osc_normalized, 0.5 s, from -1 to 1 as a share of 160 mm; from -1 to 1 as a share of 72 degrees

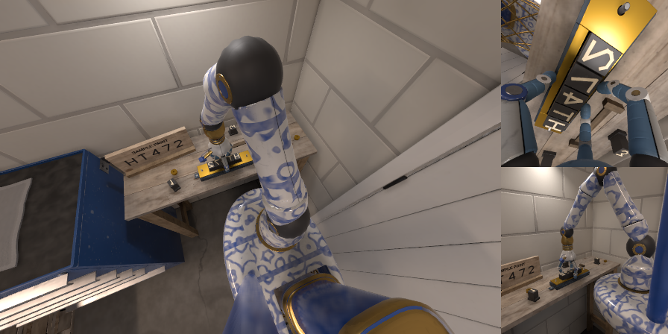R 417 100 35, 0 -1 -100, 100 1 0, 59, tips 0 -55 146, 22 17 144, -25 17 145. Base. Camera 1 128 687, 45 -17 -88, -36 -93 0

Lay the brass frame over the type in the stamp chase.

[0.001, 0.004, -0.003, 0.000, 0.000, 0.000, -0.16, 0.000, -0.074, 0.000, 0.102, 0.059, 0.007, -0.096, 0.061, 0.007, 0.000, 0.000, 0.000]
